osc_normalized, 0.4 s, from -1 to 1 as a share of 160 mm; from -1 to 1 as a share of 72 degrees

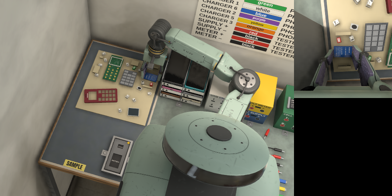R 664 253 26, -13 3 -99, 5 100 2, 52. Base. Camera -330 93 1525, 50 9 -86, 26 -97 5

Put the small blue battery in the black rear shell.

[0.000, 0.002, 0.036, 0.005, -0.002, 0.001, 0.21, 0.000, 0.000, 0.000]
